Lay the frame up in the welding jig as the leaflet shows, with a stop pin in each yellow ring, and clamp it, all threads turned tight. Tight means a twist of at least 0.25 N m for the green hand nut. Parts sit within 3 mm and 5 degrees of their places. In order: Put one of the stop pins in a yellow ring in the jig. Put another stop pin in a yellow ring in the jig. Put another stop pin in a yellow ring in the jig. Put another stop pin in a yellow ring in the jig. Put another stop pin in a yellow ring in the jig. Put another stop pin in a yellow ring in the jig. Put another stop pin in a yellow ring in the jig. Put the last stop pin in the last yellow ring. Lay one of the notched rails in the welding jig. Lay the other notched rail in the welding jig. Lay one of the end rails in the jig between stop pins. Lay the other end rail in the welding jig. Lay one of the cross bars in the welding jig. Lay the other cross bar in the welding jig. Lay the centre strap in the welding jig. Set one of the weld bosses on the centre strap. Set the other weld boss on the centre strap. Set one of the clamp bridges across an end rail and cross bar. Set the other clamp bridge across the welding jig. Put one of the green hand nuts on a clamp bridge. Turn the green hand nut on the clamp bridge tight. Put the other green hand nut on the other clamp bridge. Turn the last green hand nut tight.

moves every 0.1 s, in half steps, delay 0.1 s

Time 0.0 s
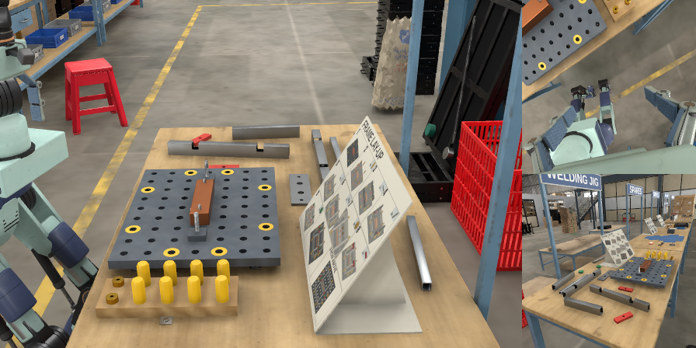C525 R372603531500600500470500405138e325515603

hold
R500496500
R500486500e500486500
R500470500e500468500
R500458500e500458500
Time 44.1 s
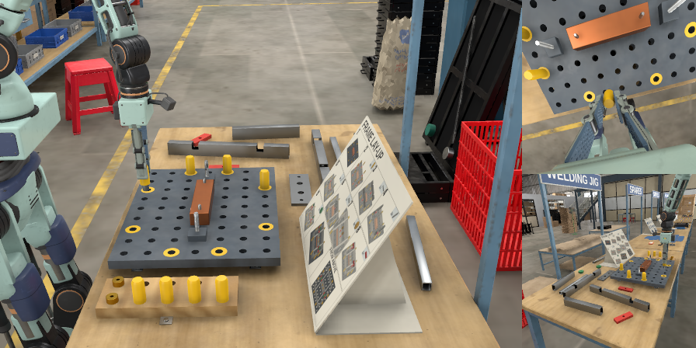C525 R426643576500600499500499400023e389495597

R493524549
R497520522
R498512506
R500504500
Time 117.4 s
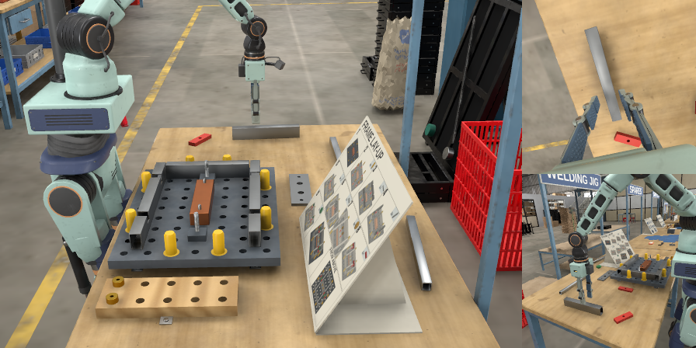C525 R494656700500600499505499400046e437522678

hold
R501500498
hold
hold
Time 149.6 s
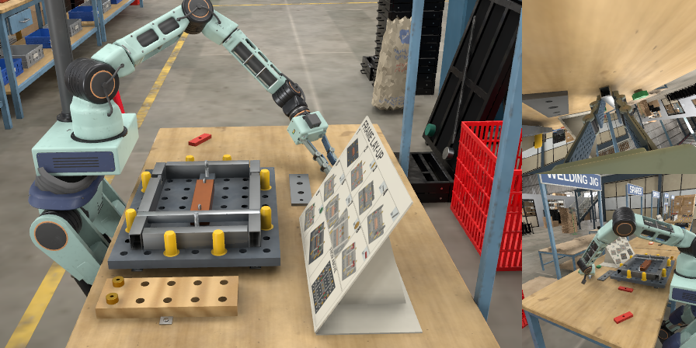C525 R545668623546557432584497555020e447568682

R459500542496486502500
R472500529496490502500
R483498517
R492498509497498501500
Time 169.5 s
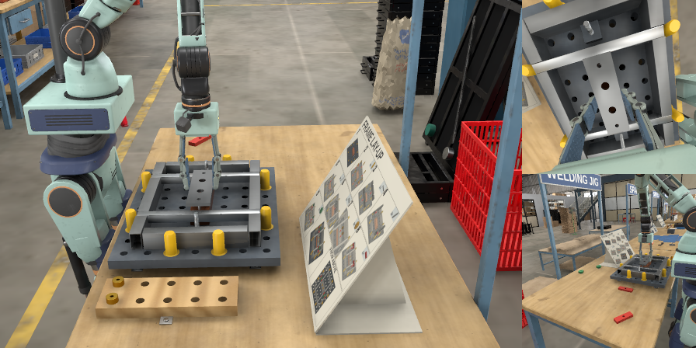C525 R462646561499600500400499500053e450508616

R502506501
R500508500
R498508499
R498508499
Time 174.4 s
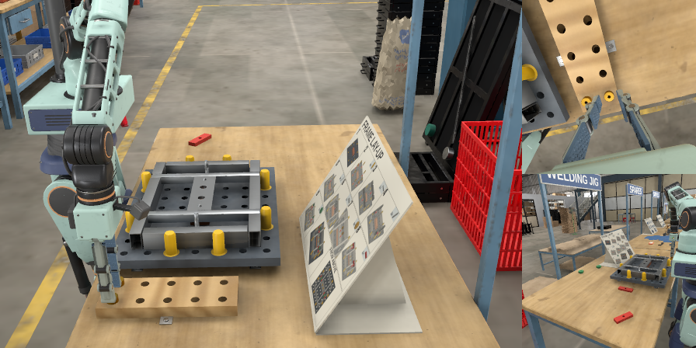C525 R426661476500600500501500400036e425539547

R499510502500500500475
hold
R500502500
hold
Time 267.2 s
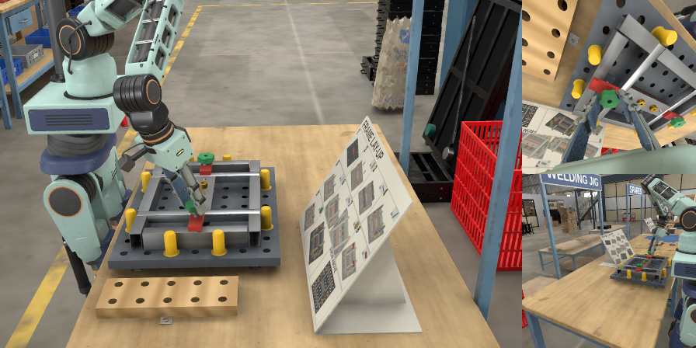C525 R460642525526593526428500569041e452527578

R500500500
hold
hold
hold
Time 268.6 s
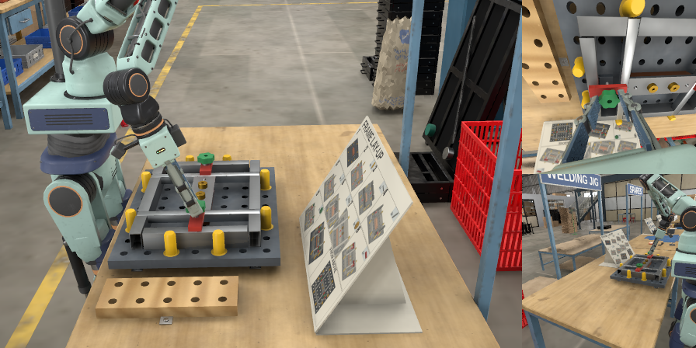C525 R460642526537593505484501599041e452519587

R505506503504544529500e548522567
R512508501509534557500e590578594
R512510501507530556500e581588576
R503510502497520501500e512508518
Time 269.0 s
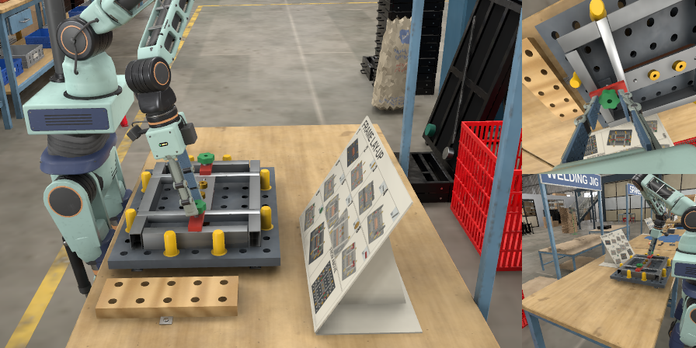C525 R461642526510599499516499599042e465530604

R493508503487510445510e442428455
R491504503487506445500e427426440
R496500499493502475500
hold
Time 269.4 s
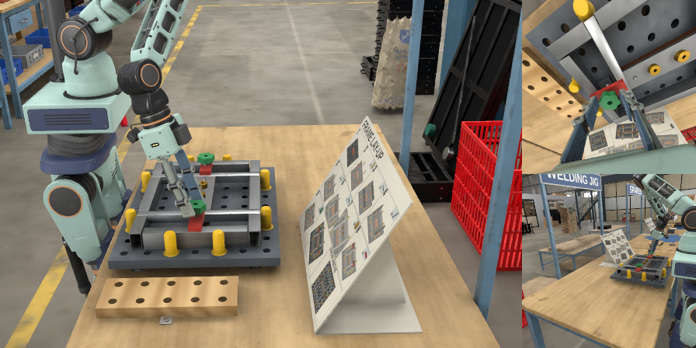C525 R459643526535593490525501597052e454518596

hold
R500500500496486502500
R499500502488464506500
R500500500480442511500
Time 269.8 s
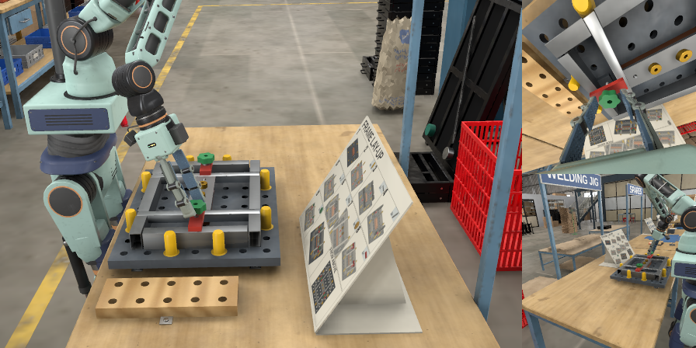C525 R460642527535593490517504599052e454518596

R501500498475428512500
R500502500474420513500e505504506
R502500501474418513500
R502500501474418513500
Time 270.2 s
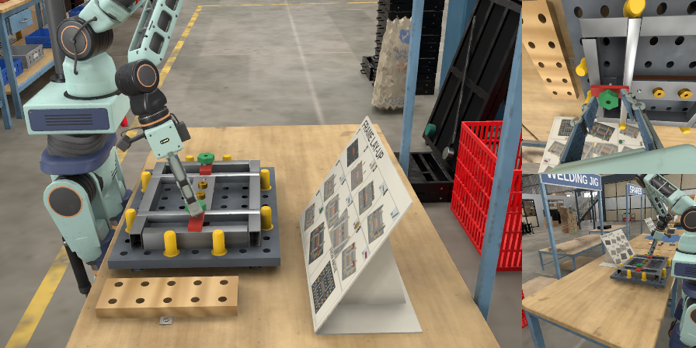C525 R460642527532594491469519593052e455518596

R501500498476418513500e503502502
R501502498476416513500
R503502499478416511500
R502500501479418512500e501500503
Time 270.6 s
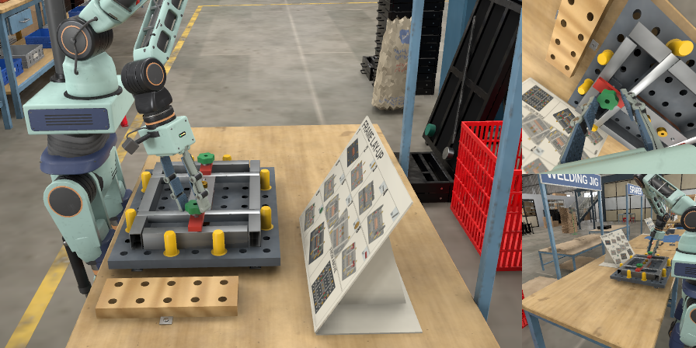C525 R460643526527596493415527545052e455518597

R500500500479418512500
R500500500480416511500
R500500500482416512500e498498499
R501500498482416512500
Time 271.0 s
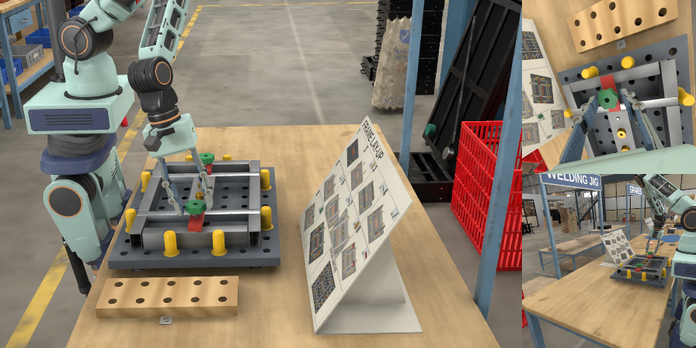C525 R460643526523597494404521482052e455517597

R503502499483416510500
R501500498484416509500e495496497
R500500500486414510500
R502500501486414510500
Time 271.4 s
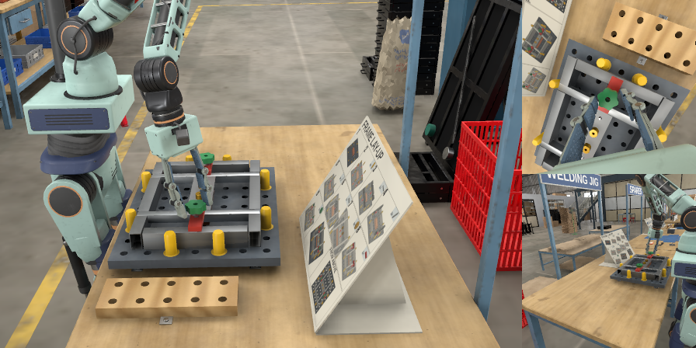C525 R461643526518598495434508425052e454517596

R503500499486416510500
R500500500488414511500
R502500501489414509500e493496495
R501500498490416508500
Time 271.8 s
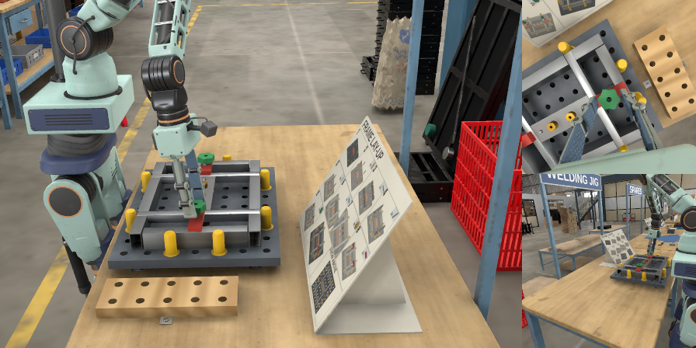C525 R461643526513599496493497400052e451515595

R503500499492414509500
R500500500492414509500
R500500500493414507500e491494492
R503500499494414508500
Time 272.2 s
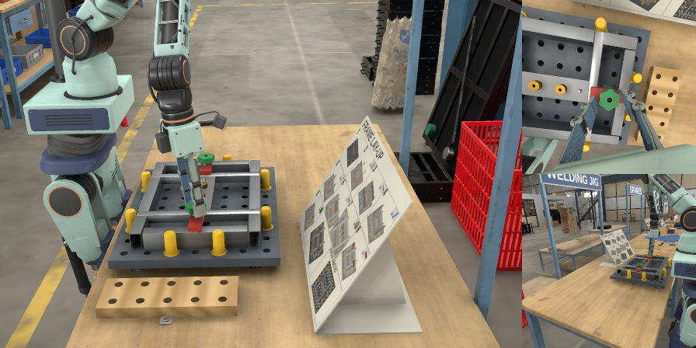C525 R461643526509600497555492417052e449513593

R502502501494416508500
R500500500495414507500
R500500500497414508500e471488475
R501500498498414506500e456482462
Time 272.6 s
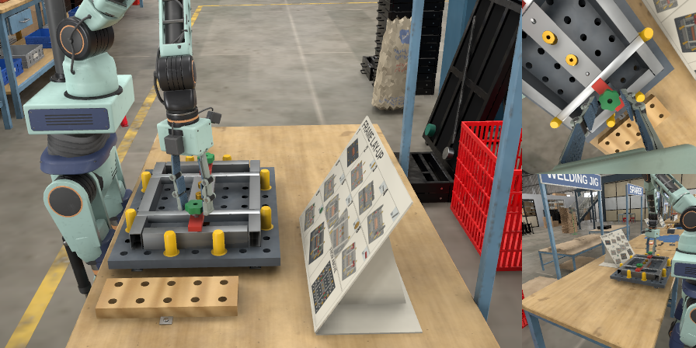C525 R461643526505600498595495468052e445511589

R501500498498414506500e446480455
R501498498499420504500e444484454
R502500501501432506500e441490452
R500498500501456503500e454494461
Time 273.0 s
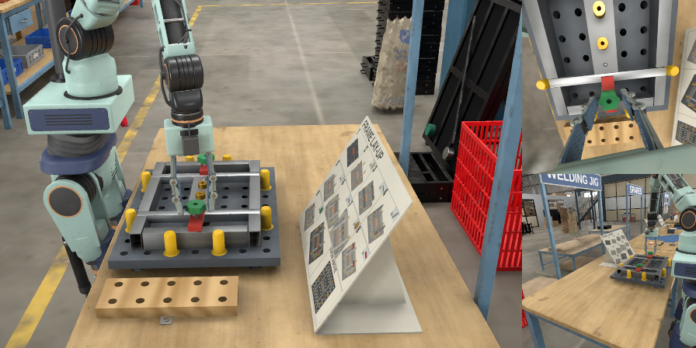C525 R462643526500600499596500530052e433508579

R501498498500482500500
hold
hold
R498500499500510500481e495500497
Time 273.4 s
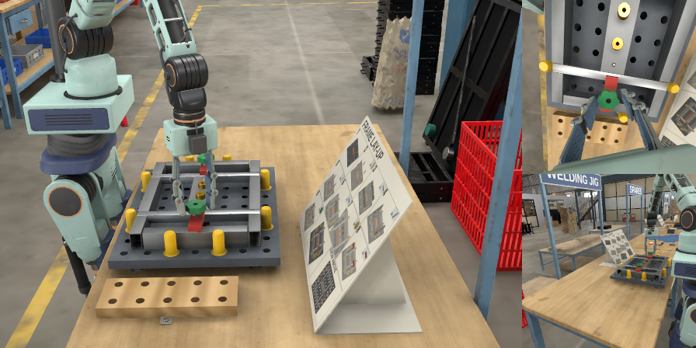C525 R462643526500600499591501543052e430508577

R498500499500550500500e490500490
R498502499500594500500
R500502500500614500500
R500502500500620500500
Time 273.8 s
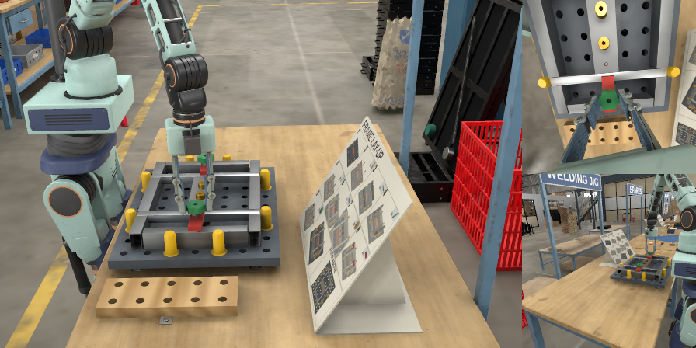C525 R462643526499600499600501496042e432508577

R500502500500620500500
R500502500500620500500
R500502500500620500500
R500502500500620500500
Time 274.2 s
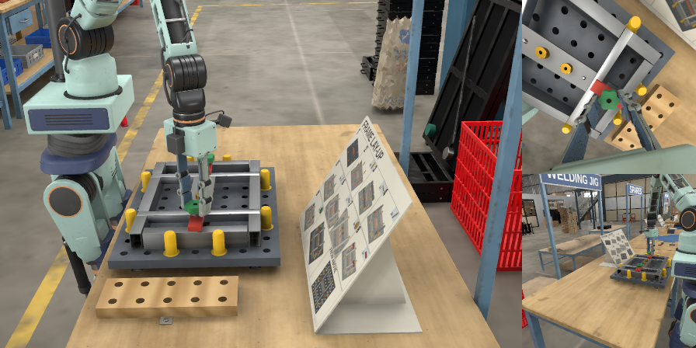C525 R462643526500600500568500427041e437509581

R500502500500620500500
R500504500500618500500
R500504500500618500500e540520530
R500504500500620500500
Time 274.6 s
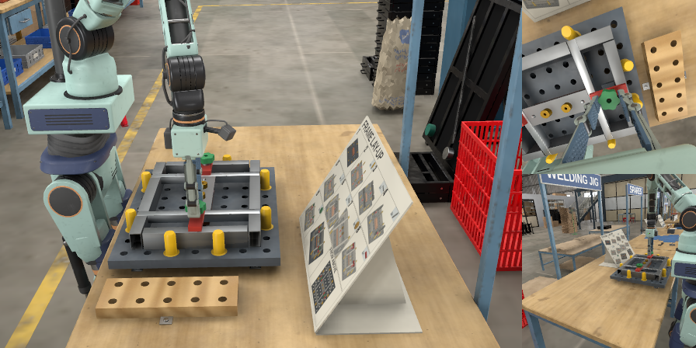C525 R462643526500600500474500404041e446512588

R500504500499620502500
R500504500499620502500
R500504500500618500500
R500504500500620500500
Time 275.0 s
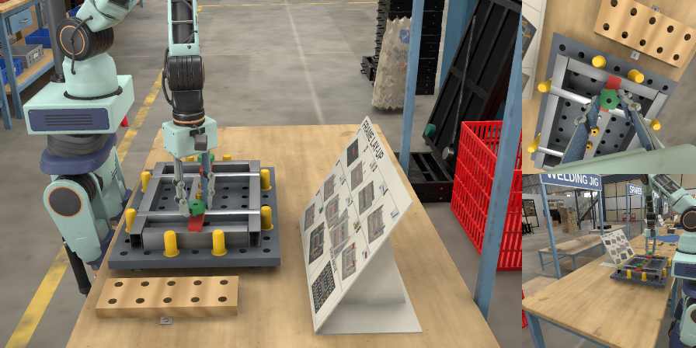C525 R462643526500600500413500450041e451516592

R500504500500620500500e538532526
R500504500500618500500
R500504500500618500500
R500504500500620500500
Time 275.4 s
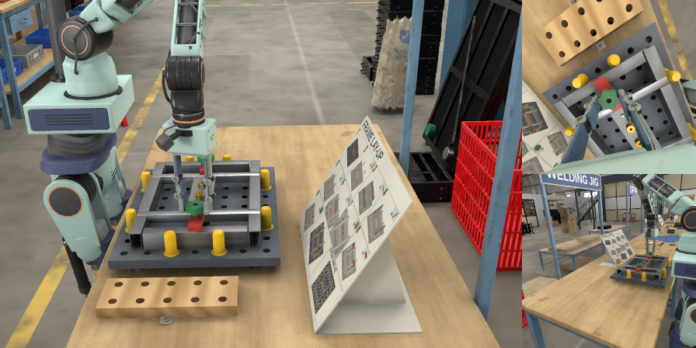C525 R462643526500600499412500547041e459523599

R498504499500620500500e530538521
R498504499500618500500
R498504499500618500500
R498504499500618500500
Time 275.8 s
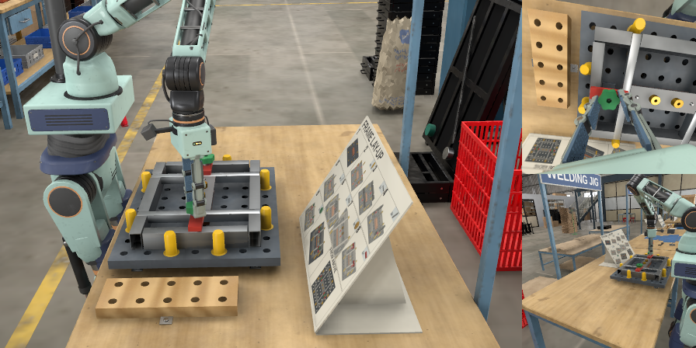C525 R462643526500600499482501598041e465530603

R498504499500616500500e522536513
R498504499500604500500
R498504499500568500500
R498504499500522500511
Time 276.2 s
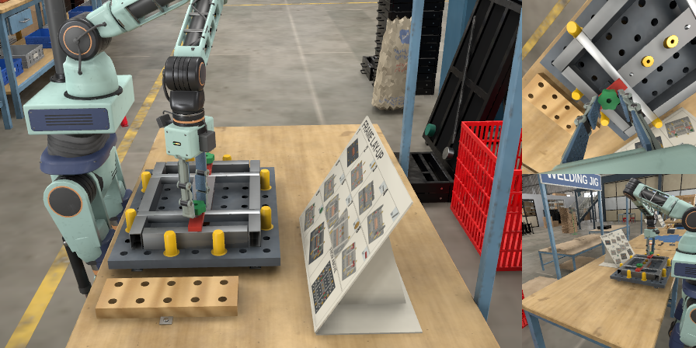C525 R462643526500600499558501582041e468536606

R498504499500458500500
R498504499502406501500e489482488
R500500500502384501500
R502500501500382500500
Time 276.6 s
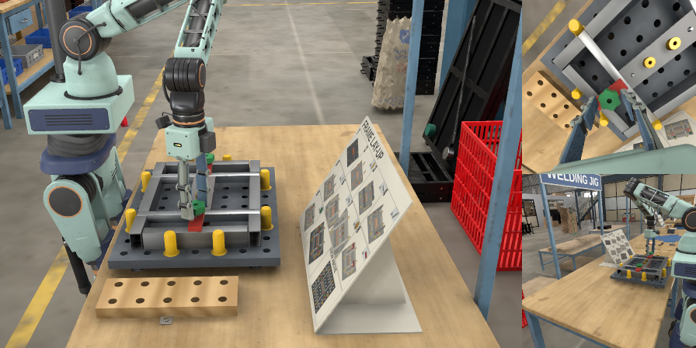C525 R462644526499600500521501598053e466532604

R500500500500382500500e477468484
R497500501500382500500
R500500500500384500500
R500498500500384500500e477472481
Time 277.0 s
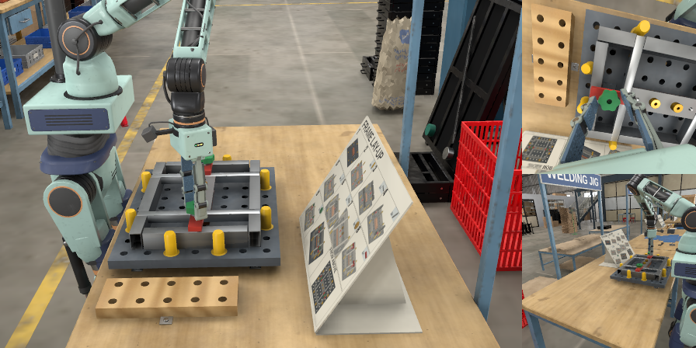C525 R462644526499600499437500578053e461525600

R500498500500382500500
R502500501500382500500
R500500500500384500500
R500500500502382501500e470478477
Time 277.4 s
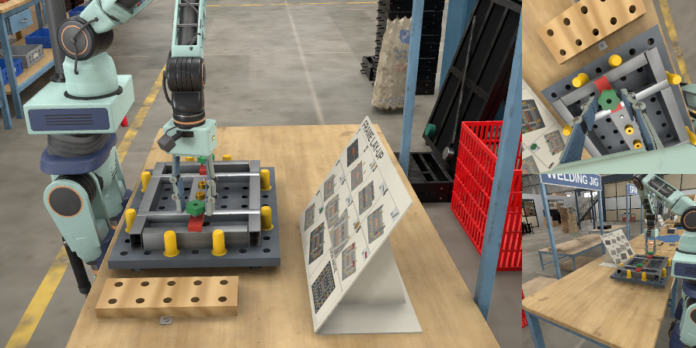C525 R462644526499600499401500511053e456520596

R500500500502382501500
R500500500500382500500
R500498500500384500500e468478476
R500498500500384500500
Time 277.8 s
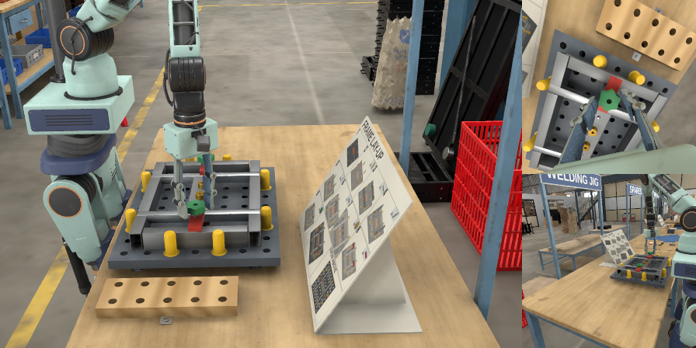C525 R462644526499600499430499429053e449515591

R500500500500382500500
R500500500500384500500e468486476
R500500500500382500500
R502500501502382501500
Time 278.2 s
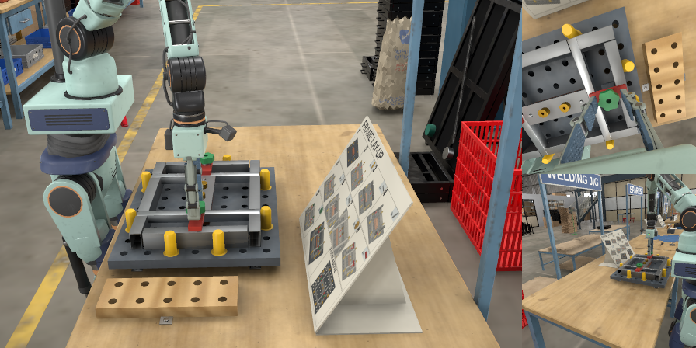C525 R462644526499600499510499400053e442511585

R500498500502382501500
R500500500500384500500e470492477
R500500500501382498500
R500500500500384500500
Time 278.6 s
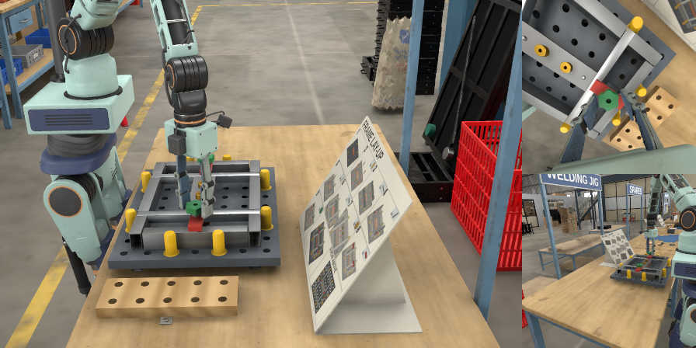C525 R462644526499600499590500456053e433508578

R498498499500384500500
R499500502500390500480e455498466
R500500500500428500500
R501500498500470500500e478500482
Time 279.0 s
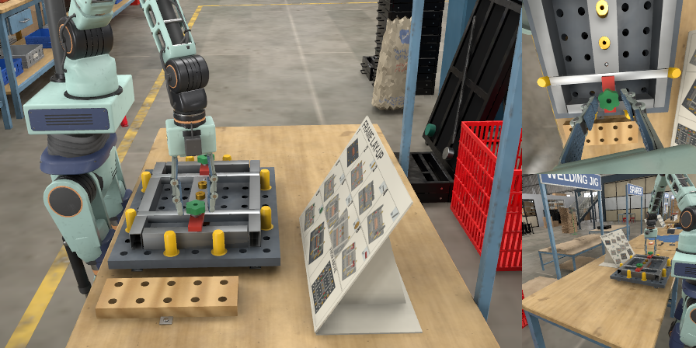C525 R462644526499600499596501529053e426508573

R502500501
hold
hold
hold
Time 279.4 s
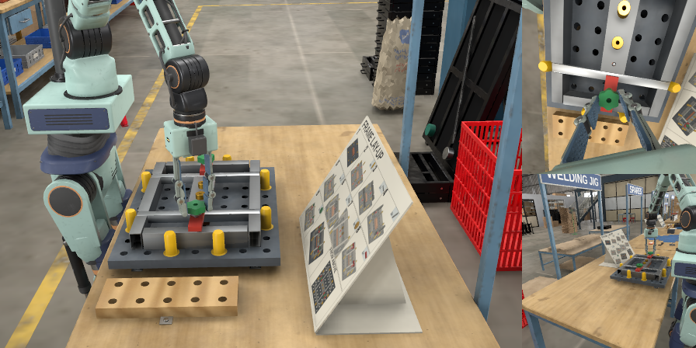C525 R462644526499600499591501542042e424508571

R500500500501500498500
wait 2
R499500502500550500500
R499500502501600498500
R499502502501618498500
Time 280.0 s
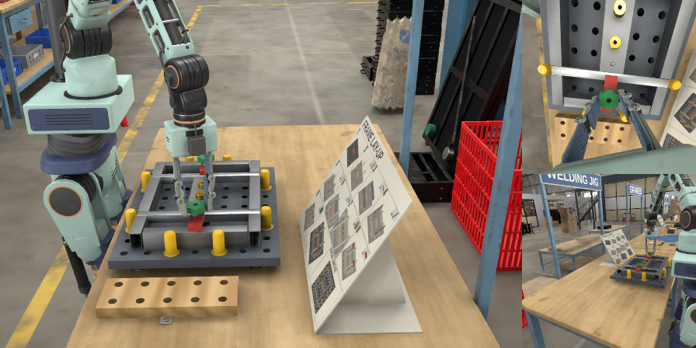C525 R462644526499600499596501528041e425508572

R501502503500618500500
R502502501500618500500e537504528
R502502501500618500500
R502502501500620500500
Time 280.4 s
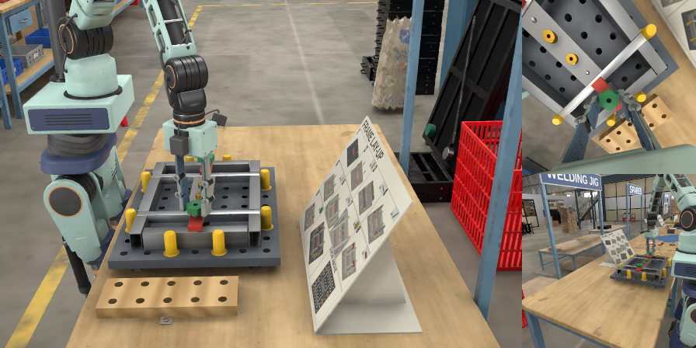C525 R462644526499600499575500434041e434508578

R502502501500618500500
R502502501500618500500
R502502501498620499500e537512528
R502502501500618500500
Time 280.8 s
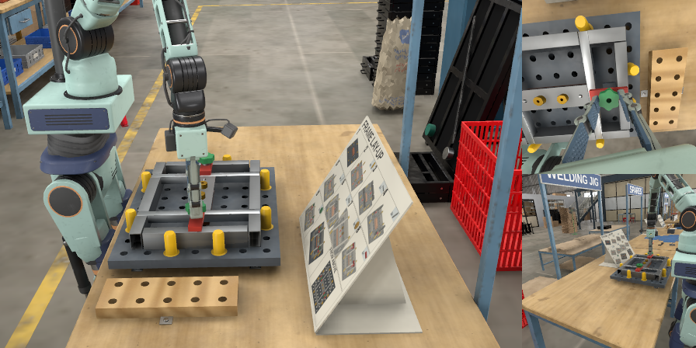C525 R461644526499600500495500400041e441510584

R500502500500618500500
R501502498500618500500
R501502498500616500500e538522529
R501502498499618502500
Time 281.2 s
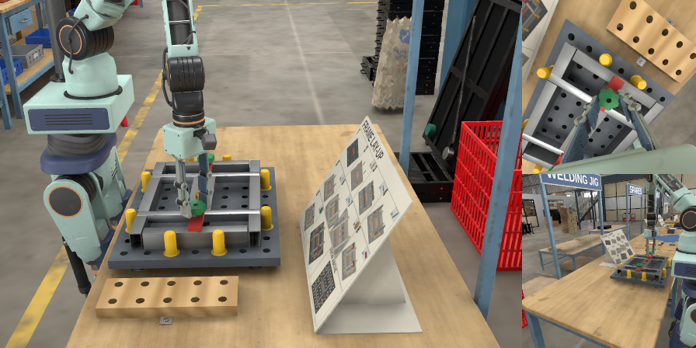C525 R462644526500600500426500432041e446513588

R501504498499618502500
R501504498500620500500
R498504499499618502500
R498504499499618502500
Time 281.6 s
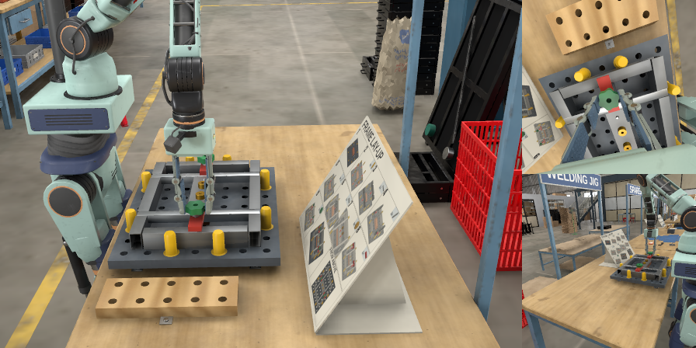C525 R462643526500600500401500516041e453518594

R498504499500620500500e534534524
R498504499500620500500
R498504499499620502500
R498504499501620503500
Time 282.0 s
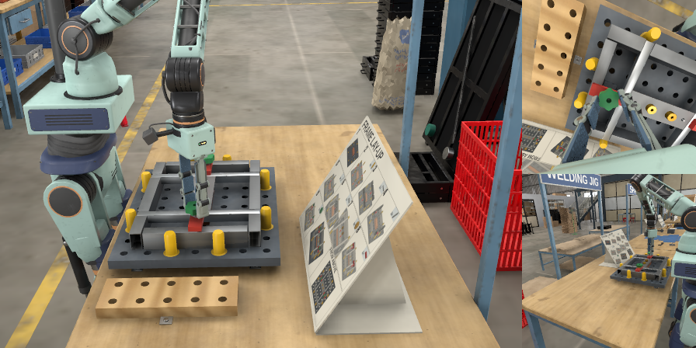C525 R462643526500600500460500592041e462526600

R498504499502618501500
R498504499500614500500e525536517
R498504499500604500500
R498504499502568501500
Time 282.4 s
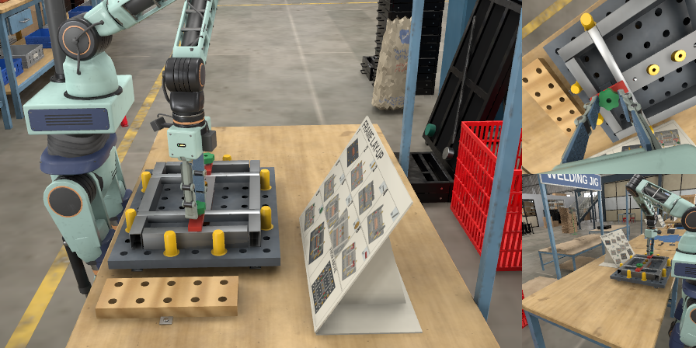C525 R462643526500600499545501589041e466532604

R498504499502522501511
R497504501502458501500
R497502501500408500500e485478487
R498498499500386500500
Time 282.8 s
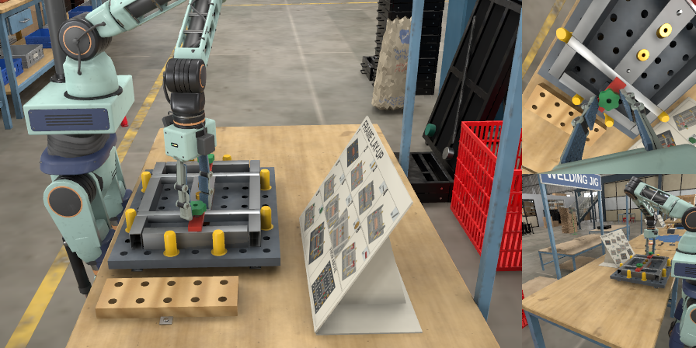C525 R462644526500600500542501591053e465531603

R500500500500382500500
R500500500500382500500
R497500501500382500500e477470481
R499500502500382500500
